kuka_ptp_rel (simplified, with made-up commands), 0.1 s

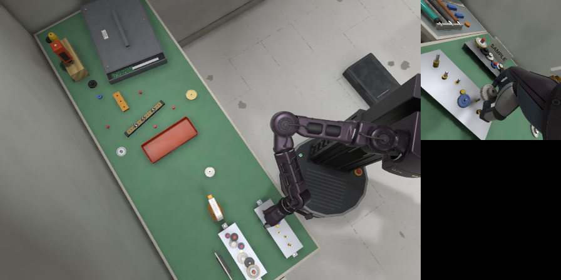R joints 77 89 -98 124 39 -65 85, 405 -391 942, 0 0 -100, 83 -55 0, 19, tips 13 17 91, 14 60 92, 5 37 54, -8 36 48, -18 35 44. Torso joints 704. Base. Camera 483 -618 2234, -24 -8 -97, -29 96 0

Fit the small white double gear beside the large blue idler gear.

PTP_REL {A1 -0.93, A2 -0.22, A3 -0.66, A4 -0.61, A5 -1.24, A6 1.13, A7 0.89}
GRIP(4.1)
